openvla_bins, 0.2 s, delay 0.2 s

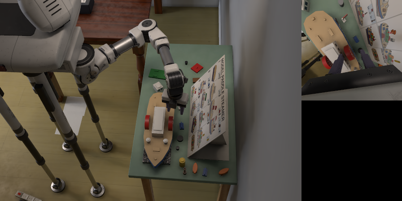R 115 45 1652, 7 58 81, 94 22 -24, 52. Base. Camera 1528, -7 -58 -81

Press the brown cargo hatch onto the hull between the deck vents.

142 99 147 127 123 122 120 128 128 128
